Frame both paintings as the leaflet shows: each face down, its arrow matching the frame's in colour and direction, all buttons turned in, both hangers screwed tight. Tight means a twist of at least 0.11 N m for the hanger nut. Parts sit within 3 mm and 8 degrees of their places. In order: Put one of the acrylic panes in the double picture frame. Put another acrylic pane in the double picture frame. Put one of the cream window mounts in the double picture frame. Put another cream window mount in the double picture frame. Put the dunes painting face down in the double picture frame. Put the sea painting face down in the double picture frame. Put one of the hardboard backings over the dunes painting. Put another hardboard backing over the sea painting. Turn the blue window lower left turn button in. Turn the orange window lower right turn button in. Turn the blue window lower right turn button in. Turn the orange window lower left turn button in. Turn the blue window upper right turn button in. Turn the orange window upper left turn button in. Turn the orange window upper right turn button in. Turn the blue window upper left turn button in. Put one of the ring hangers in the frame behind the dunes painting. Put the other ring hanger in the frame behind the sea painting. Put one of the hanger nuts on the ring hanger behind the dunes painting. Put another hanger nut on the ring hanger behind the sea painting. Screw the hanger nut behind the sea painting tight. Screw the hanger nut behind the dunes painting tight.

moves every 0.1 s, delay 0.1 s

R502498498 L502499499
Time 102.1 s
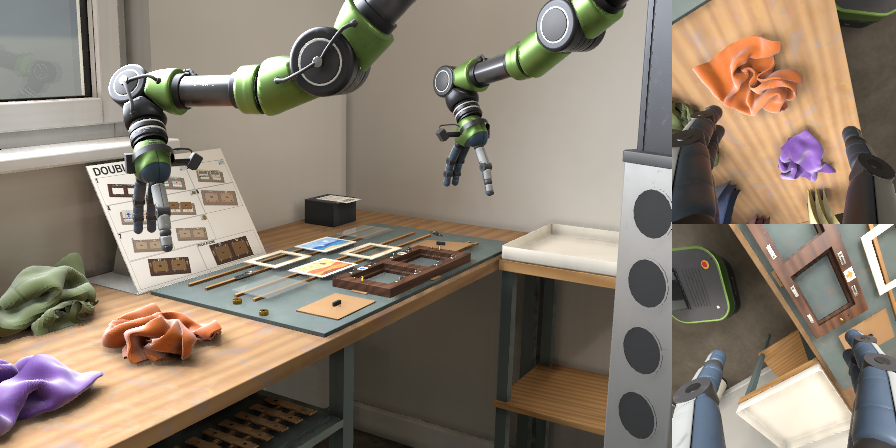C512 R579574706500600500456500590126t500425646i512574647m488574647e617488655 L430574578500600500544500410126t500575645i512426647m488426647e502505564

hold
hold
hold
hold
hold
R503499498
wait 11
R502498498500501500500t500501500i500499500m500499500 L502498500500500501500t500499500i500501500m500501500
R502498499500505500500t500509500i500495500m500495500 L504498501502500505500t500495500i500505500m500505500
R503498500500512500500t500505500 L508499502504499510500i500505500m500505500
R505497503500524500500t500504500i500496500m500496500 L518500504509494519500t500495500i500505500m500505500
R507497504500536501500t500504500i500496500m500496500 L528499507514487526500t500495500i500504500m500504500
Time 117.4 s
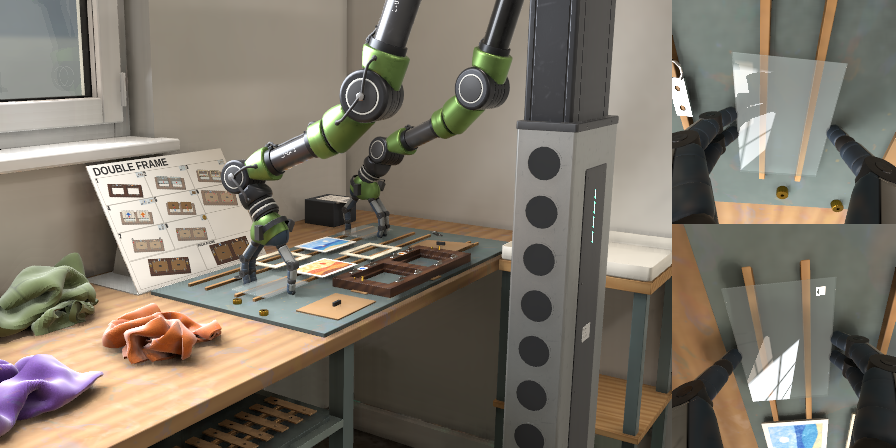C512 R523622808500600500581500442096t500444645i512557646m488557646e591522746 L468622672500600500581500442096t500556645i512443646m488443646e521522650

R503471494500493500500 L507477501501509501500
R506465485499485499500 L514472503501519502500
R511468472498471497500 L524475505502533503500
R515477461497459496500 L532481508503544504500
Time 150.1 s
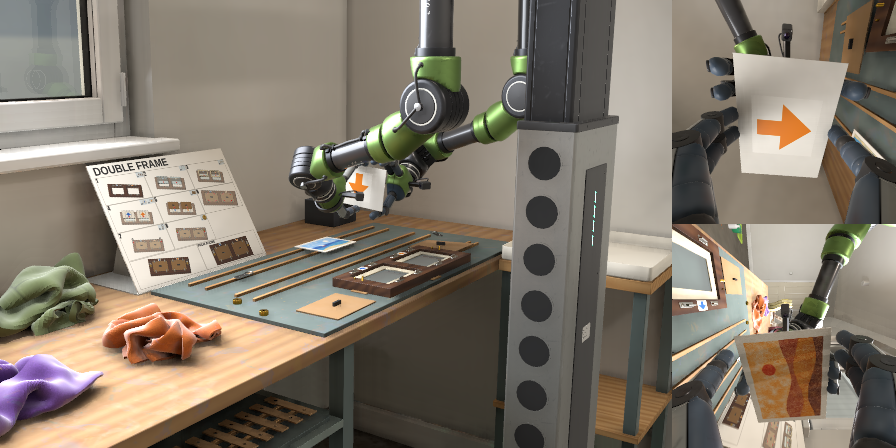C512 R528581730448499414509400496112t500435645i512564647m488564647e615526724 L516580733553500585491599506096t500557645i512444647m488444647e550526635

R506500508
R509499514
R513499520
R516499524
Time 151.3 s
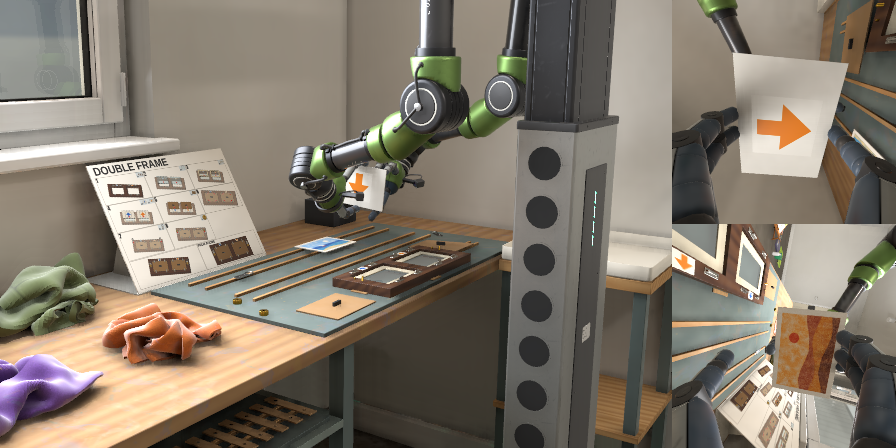C512 R529586746463521410516405472112t500435645i512564647m488564647e606526733 L516580733553500585491599506096t500557645i512444647m488444647e550526635

R472523533543473506500 L512508497498509514500
R472524532543473506500 L519514496497515524500
R473524531543473507500 L525518495496520532500
R473524531543473507500 L530521495495524538500
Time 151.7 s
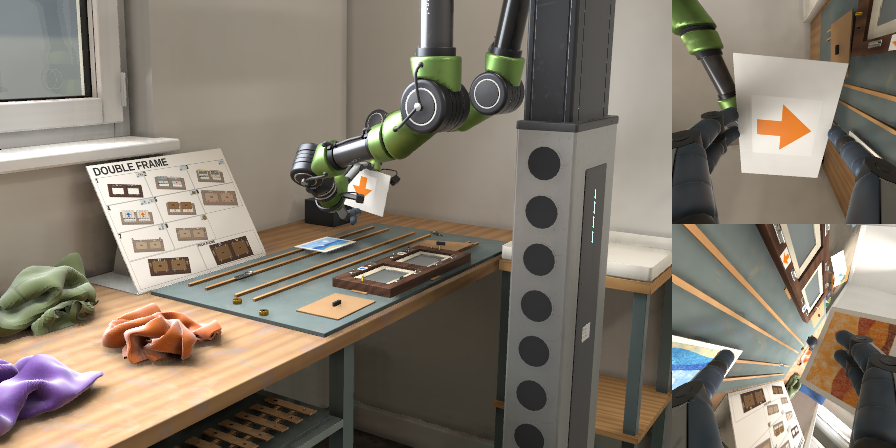C512 R519596758488564424538432437112t500435645i512564647m488564647e598525738 L519582732559508581479598505096t500557645i512444647m488444647e550526635

R474524531543473507500 L533523495494526541500
R474525531543473507500 L534524495494526542500
R475524529541474506500 L535524494494526542500
R478523525537477506500 L535524494494526542500
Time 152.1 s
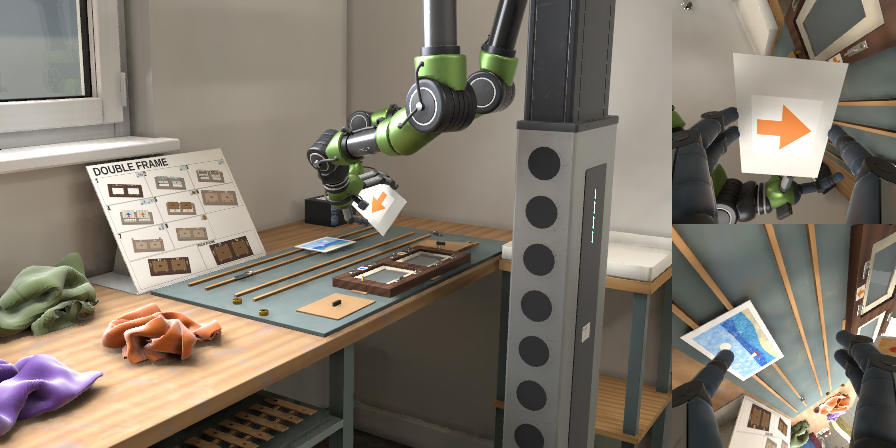C512 R511605769501591459562468429112t500435645i512564647m488564647e594524738 L529590730568541561442581511096t500557645i512444647m488444647e552525630

R482519520530481505500 L536524494494527542500
R488515514522487504500 L536524495494527543500
R493510508513492503500 L537525494495527542500
R497505504507496502500 L537525495495527542500
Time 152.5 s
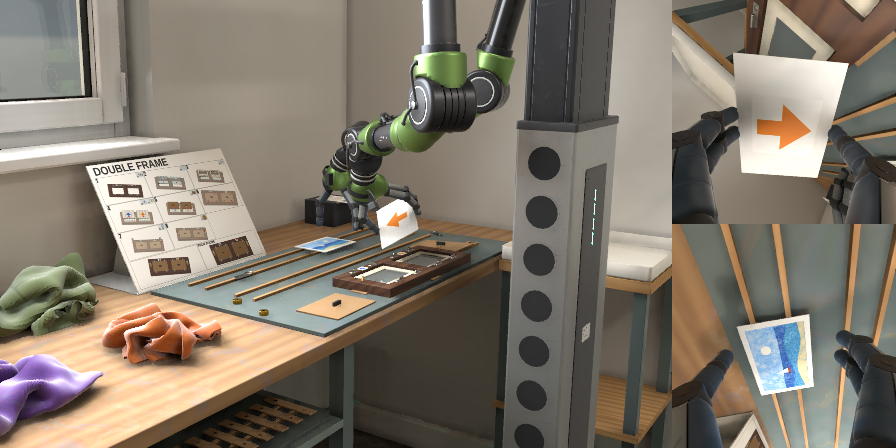C512 R505612778502600494579495438112t500435645i512564647m488564647e591524737 L540600728556574538417549527096t500557645i512444647m488444647e551525624

L536526495495526540500
L532525496496523536500
L525523497497518527500
L516519498499511518500
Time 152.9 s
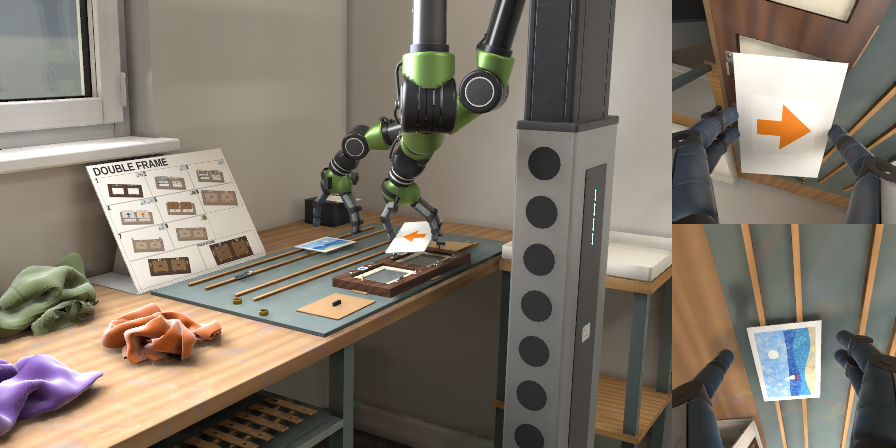C512 R504613779500600500581500441112t500435645i512564647m488564647e591524737 L551609726526594521414513550096t500557645i512444647m488444647e545525624

L508513498499506509500
L504507499
L502503499500501501500
L501501499
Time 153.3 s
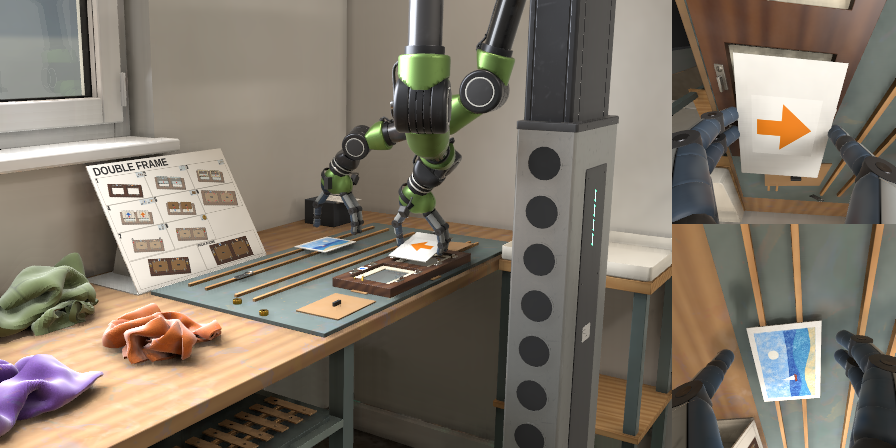C512 R504613779500600500581500441112t500435645i512564647m488564647e591524737 L554614725513598518419500558096t500557645i512444647m488444647e543525628

hold
hold
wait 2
R501506498 L503500497499500500500t500490501i500507501
R500512498500499500500 L505500494i500508501m500507501
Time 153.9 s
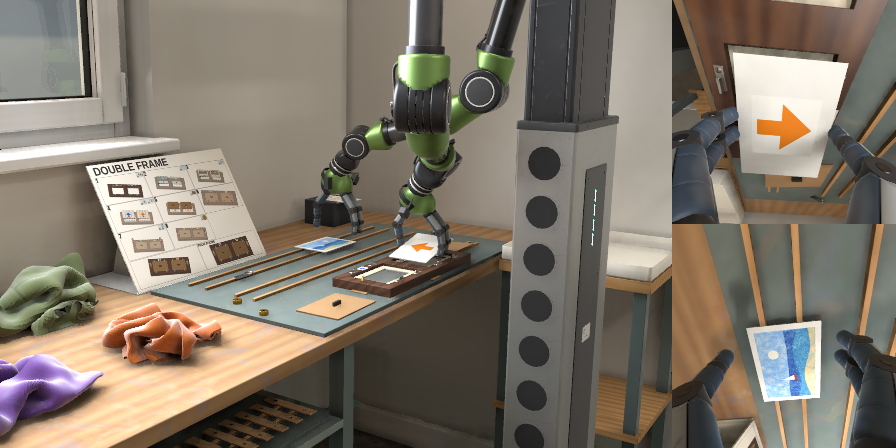C512 R504613779500600500581500441112t500435645i512564647m488564647e591524737 L555614725513598518419500558096t500557645i512444647m488444647e543525628

R500518497 L506501494
R500520498t500505500i500496500m500496500 L504502495499500500500m500508501
R500519498 L503503497
R500516499t500505500i500495500m500496500 L502504498
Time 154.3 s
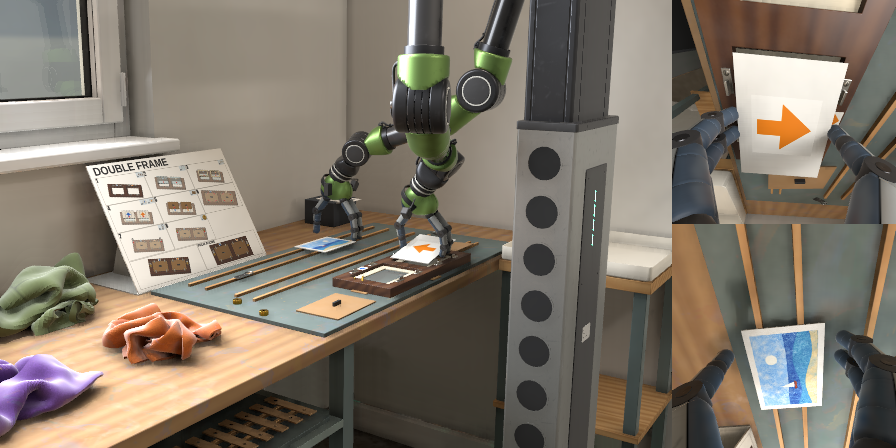C512 R504618778500600500581500442110t500436645i512563647m488563647e589523738 L556614724513598517419501558096t500557646i512444647m488444647e543525628

R501510499t500505500i500495500m500496500 L501504499
Rt500505500i500495500m500496500 L501504499
Rt500505500i500495500m500496500 L500504499
Rt500501500i500499500m500495500 L500503499
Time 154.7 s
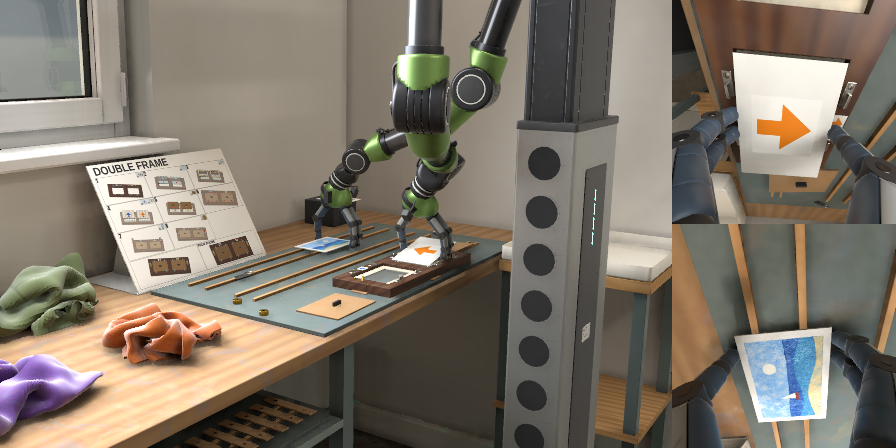C512 R504622778500600500581500442099t500442645i512558647m488559647e586522739 L556616723513598516419501558096t500557646i512444647m488444647e543525628

Rm500495500 L500502499
Rt500503500i500498500m500499500 L499501498
Rt500508501i500495501m500497501 L499501497
Rt500511501i500492501m500494501 Lt500493501i500506500m500506500
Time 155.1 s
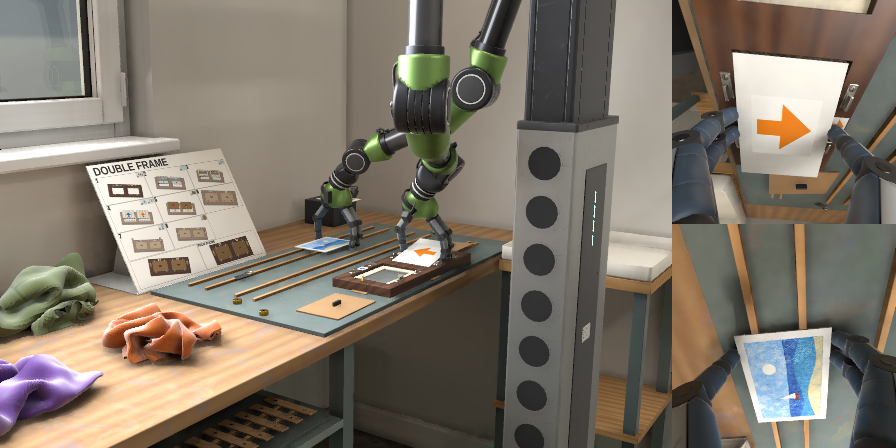C512 R504622778500600500581500442098t500443645i512558646m488557646e586522739 L556617723513598516419501558096t500557646i512444647m488444647e543525628

Rt500511501i500491501m500492501 L499500497t500498500i500502500m500502500
Ri500490501m500491501 Lt500501500i500499500m500499500
Lt500502500i500498500m500498500
Lt500503500i500497500m500497500
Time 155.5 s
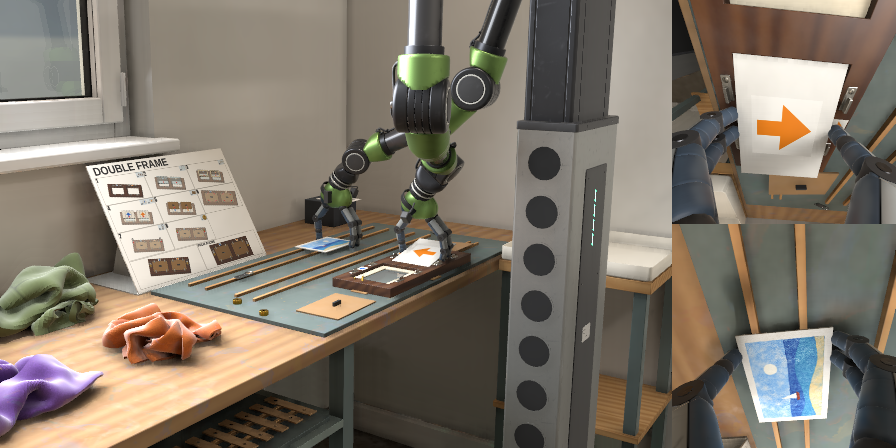C512 R504622778500600500581500442095t500445645i512558646m488558646e586522739 L556617723513598516419501558097t500558645i512443646m488444647e543525628

Lt500504500i500495500m500496500
Lt500506500i500493500m500494500
Li500493500
Li500497500
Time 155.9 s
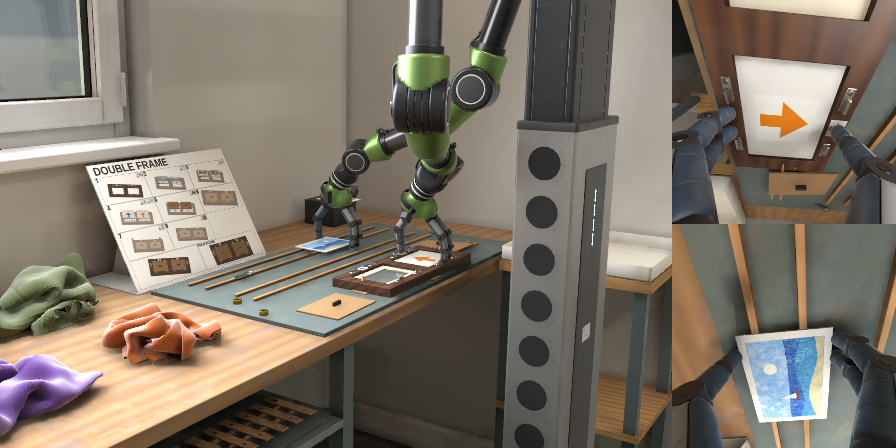C512 R504622778500600500581500442095t500445645i512558646m488558646e586522739 L555617723513598516419501558106t500562645i512439647m488439647e543525628

hold
Li500501500
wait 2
L501495500499500501500
L501491500497500503500
L502487501492500507500
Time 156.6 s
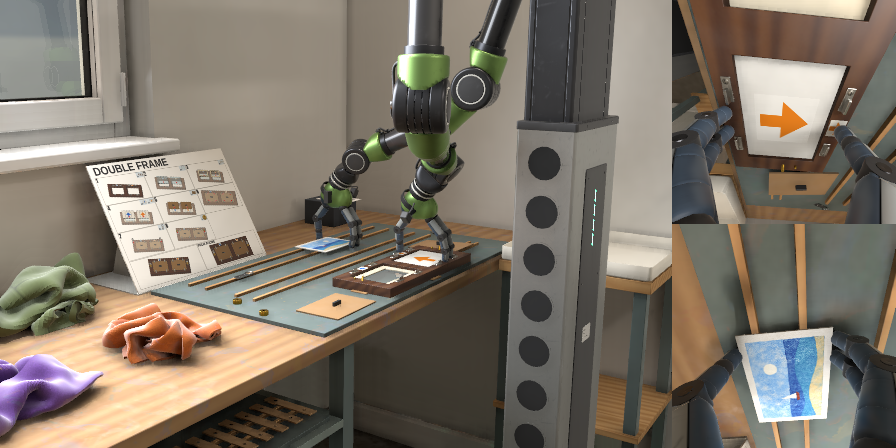C512 R504622778500600500581500442095t500445645i512557646m488558646e586522739 L555616723513598516419501558112t500565645i512436647m488437647e543525628

L502485502488499510500
L502486502487499510500
L502489501489500508500
L502493500
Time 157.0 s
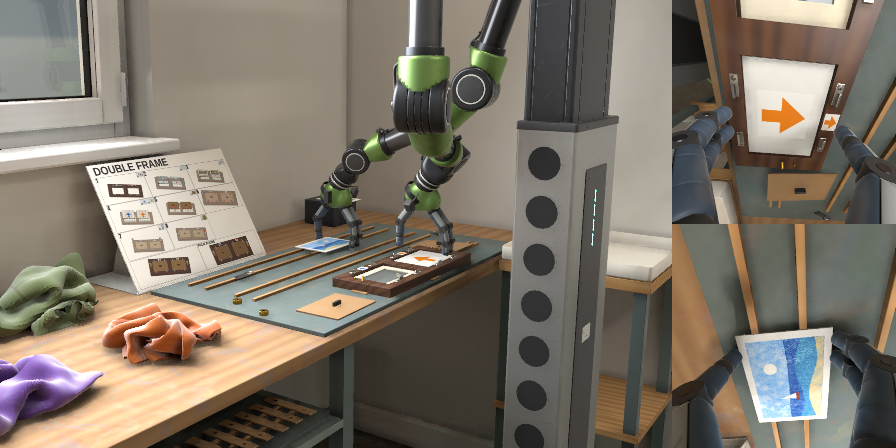C512 R504622778500600500581500442095t500445645i512557646m488558646e586522739 L555612723504600506418500558112t500565645i512436647m488437647e544526632

hold
hold
hold
hold
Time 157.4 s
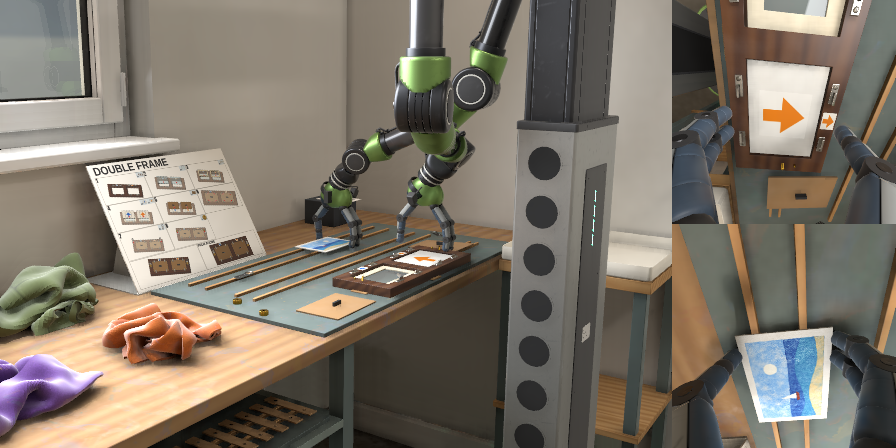C512 R504622778500600500581500442095t500445645i512557646m488558646e586522739 L556611723500600500419500558112t500565645i512436647m488437647e545526635

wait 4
L500500500
hold
hold
R501492499 L496497500501496496500t500501500i500499500m500498500
R501482499499500500500 L490492502503492492500
R504468496494503500500 L480485504506484483500m500499500
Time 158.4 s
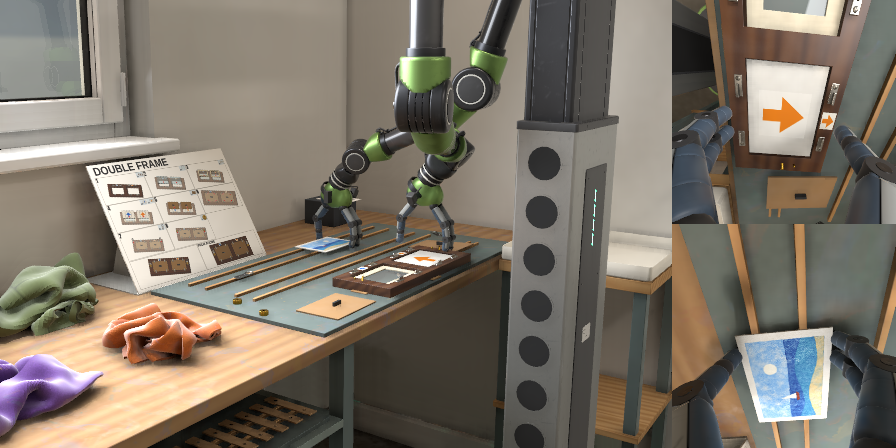C512 R504622778500600500581500442095t500445645i512557646m488558646e586522738 L555611723501600500418500557112t500566645i512436647m488436647e545526635

R508460492486506500500 L472477507509478475500
R514461485474511499500 L465472508510472469500
R519466479464515498500 L461469510512469466500
R523473475457518498500 L459468510513467464500
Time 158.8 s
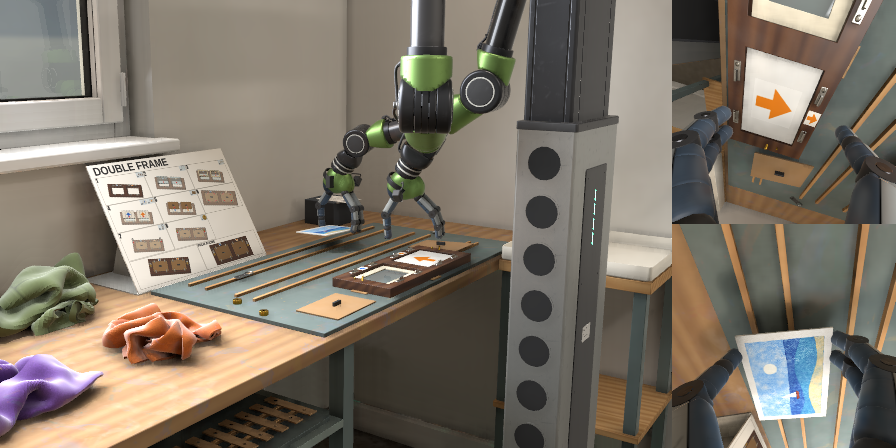C512 R506612776500599488578492438095t500445645i512557646m488557646e592524737 L548605725523597510410518540114t500566645i512435647m488435647e545525629

R525476472453519498500 L459467511513466464500
R526478471451520498500 L459467510513466464500
R526478471451520498500 L460467510513466464500
R527479470450521497500 L460468510513466463500
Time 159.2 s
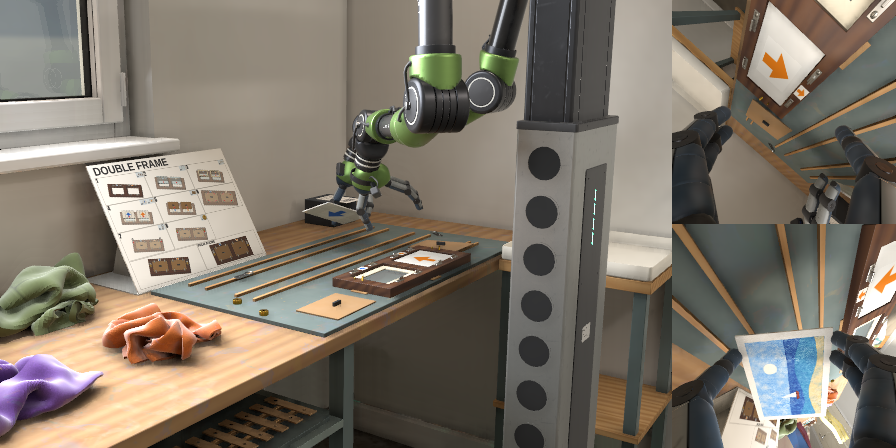C512 R513604767495582443564459435095t500445645i512557646m488557646e595524739 L536594729551578536414551511114t500566645i512435647m488435647e550525627

R527479470451521497500 L461468510513467464500
R527480469450521497500 L464471509512469466500
R527481469451520498500 L469474508511473470500
R527481468451520498500 L477481506508480478500
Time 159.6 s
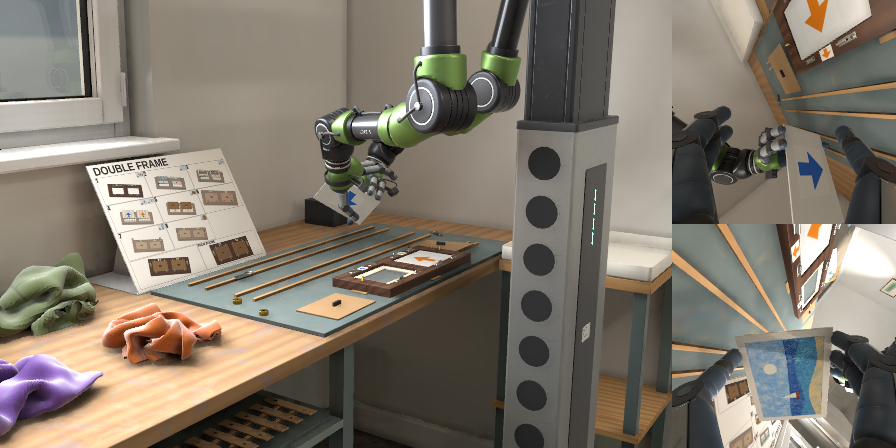C512 R521596756479542412549426453095t500445645i512557646m488557646e597524741 L523584733558549566441580493114t500566645i512435647m488435647e552525630

R527481468452520498500 L485487504505486485500
R526482470455519498500 L492492502
R523484473460517498500
R517488479470513498500 L499498499501499499500
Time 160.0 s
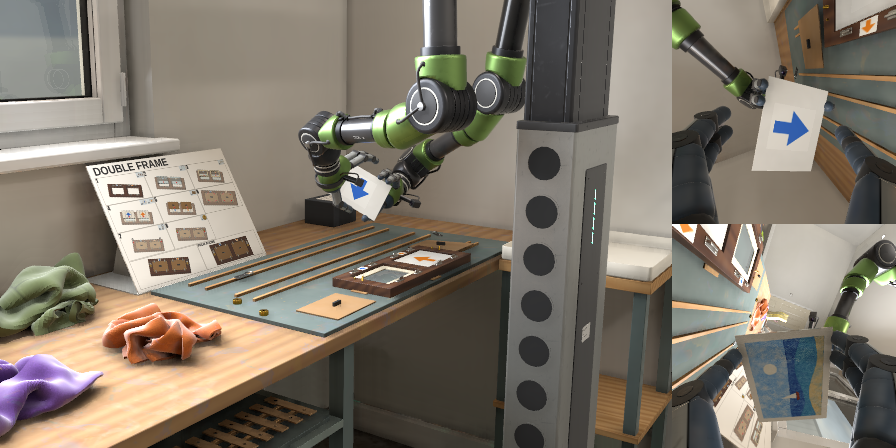C512 R529589746459494409540409488095t500445645i512557646m488557646e601525740 L517578736552532579460591489114t500566645i512435647m488435647e552525631

R512492486480508499500
R507495492489504500500
hold
hold
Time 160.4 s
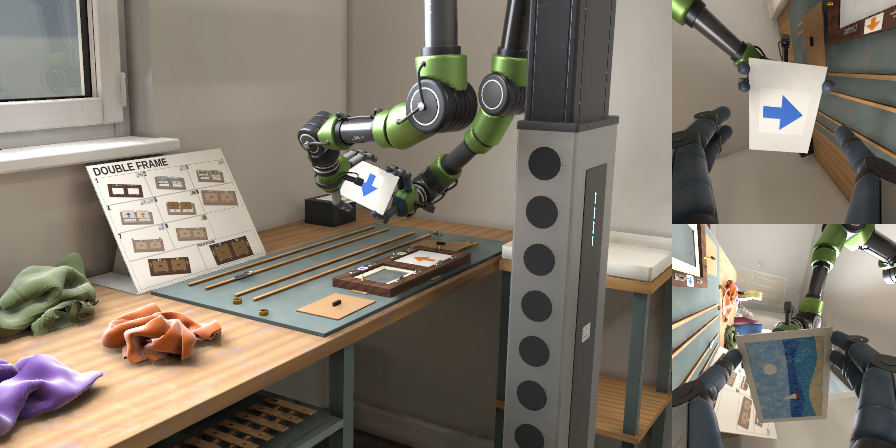C512 R533586741449471419538408509095t500445645i512557646m488557646e604525737 L517578735552531580461592490114t500566645i512435647m488435647e552525632

R501499499499500500500
hold
hold
hold
hold
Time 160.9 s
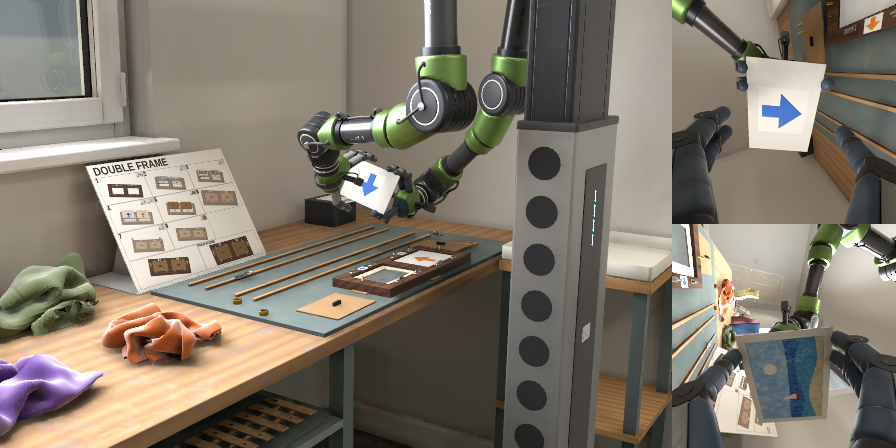C512 R533585741448469420538408511095t500445645i512557646m488557646e604525737 L517578735552531580461592490114t500566645i512435647m488435647e552525632

R500500499 L506502507
L510503514500501500500
L514505519
L515505521
L515506519
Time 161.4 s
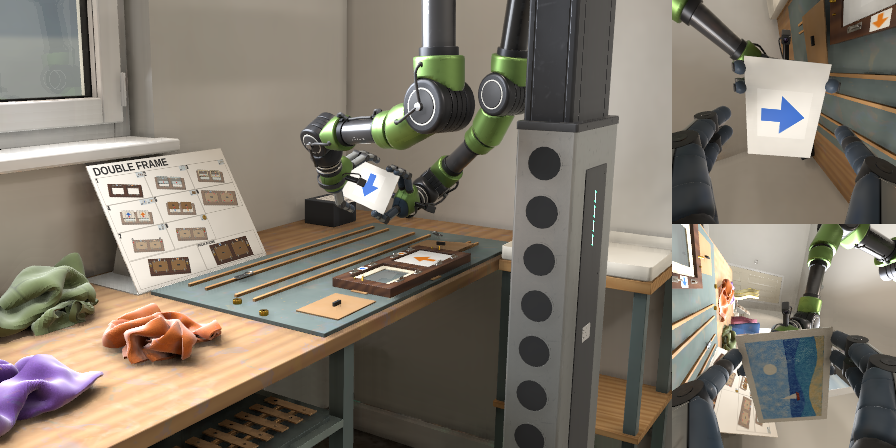C512 R533585741448469420538408511095t500445645i512557646m488557646e604525737 L519579739552531579461592490114t500566645i512435647m488435647e551526632

L512505516
R501499499 L508503510
hold
hold
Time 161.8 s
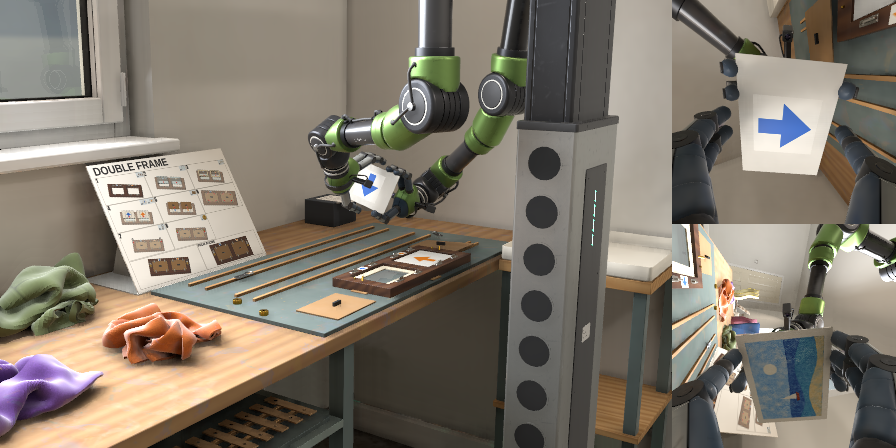C512 R533585741448469420538408511095t500445645i512557646m488557646e604525737 L523581745553531579461592490114t500566645i512435647m488435647e549526634

Lt500495500i500504500m500504500
Li500505500m500505500
Lt500495500i500505500
Lt500495500i500505500m500505500
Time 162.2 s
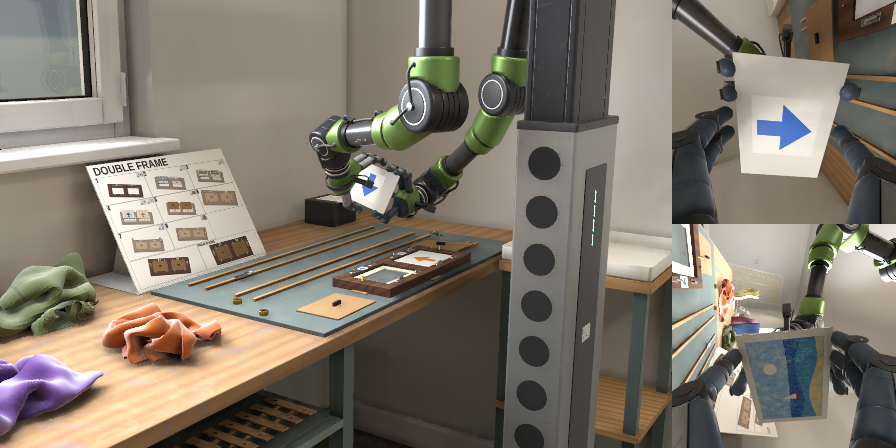C512 R533585741448469420538408511095t500445645i512557646m488557646e604525737 L523581745553531579461592490108t500563645i512438647m488438647e549526634

Lt500495500i500505500m500505500
Lt500495500i500505500m500505500
Lt500499500i500505500m500505500
Lt500499500i500501500m500501500
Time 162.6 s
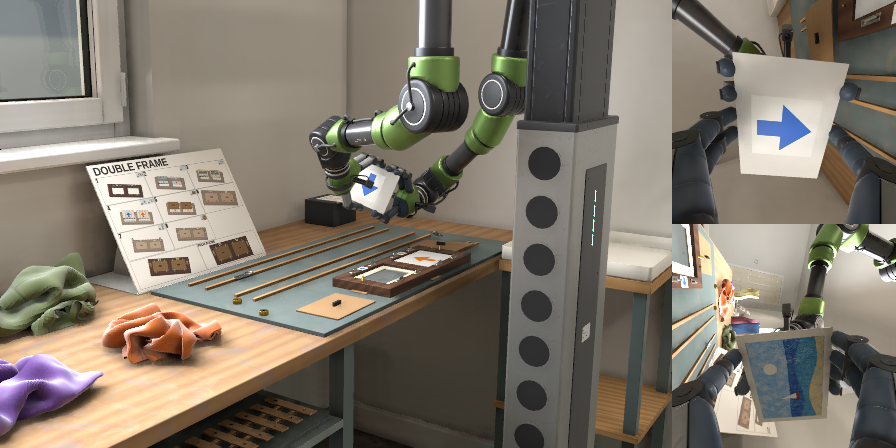C512 R533585741448469420539408511095t500445645i512557646m488557646e604525737 L523581745553531579461592490097t500558645i512443646m488443647e549526634

Lt500495501i500503501m500502501
L501500499t500490501i500505501m500504501
Lt500491501m500505501
Li500506501
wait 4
Rt500505501i500495501m500496501 Lt500491501i500507501m500507501
Rt500499500i500500501m500500501 Lt500490501i500508501
Rt500499500i500502500m500501500
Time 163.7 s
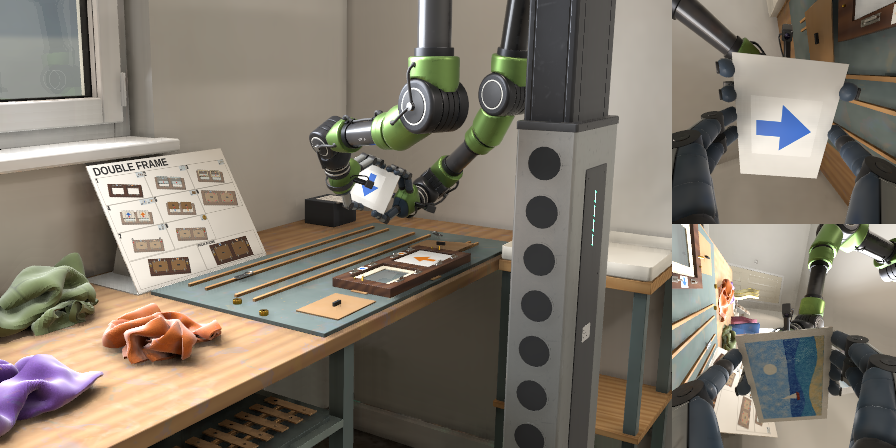C512 R533585741448469420539408511095t500445645i512557646m488558646e604525737 L523581745553531579461592490096t500557645i512444647m488444647e549526634

Rt500497500i500503500m500503500
Rt500496500i500504500m500504500 Lm500507500
Rt500492500i500506500m500507500
Ri500504500m500503500
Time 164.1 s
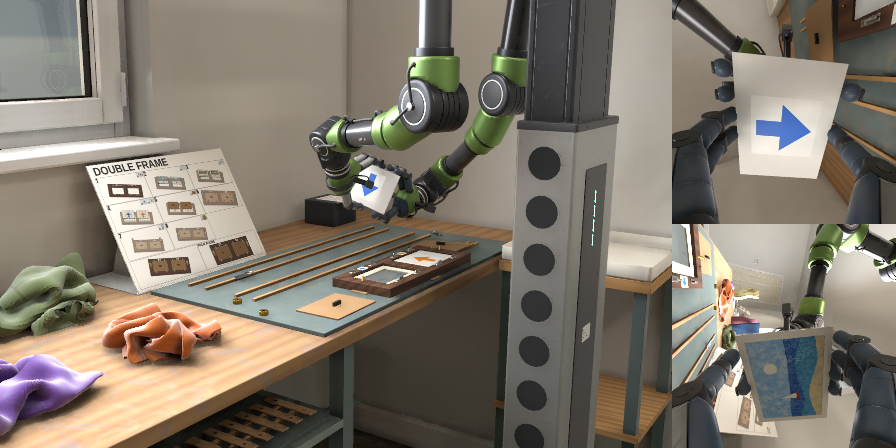C512 R533585741448469420539408511103t500441646i512562647m488562647e604525737 L523581745553531579461592490095t500556645i512444647m488444647e549526634

hold
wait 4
R501500500
R503501502
R506503507
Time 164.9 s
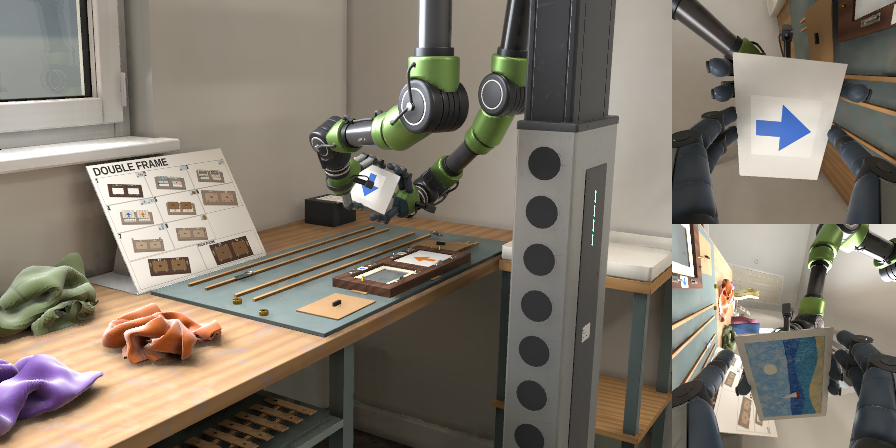C512 R533585741448469420538408511112t500435645i512564647m488564647e604525737 L523581745553531579461592490095t500556645i512444647m488444647e549526634

R510505513
R513506519 L501501497500502502500
R515508522 L501504491499505505500
R514507520 L502509481498511512500
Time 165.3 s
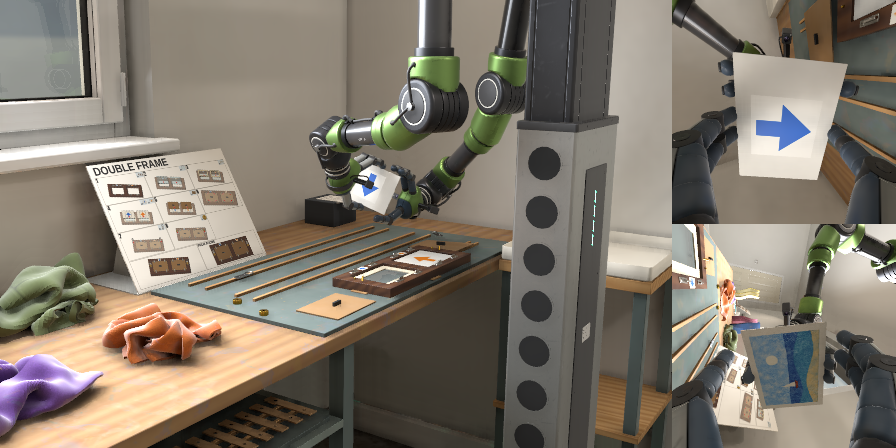C512 R536587745448469420538408511112t500435645i512564647m488564647e602525740 L523581745553531579460591490095t500556645i512444647m488444647e549526634

R509505513 L504515468496517521500
L506521456495523529500
R502500501 L507525448494528534500
L507528443494530537500
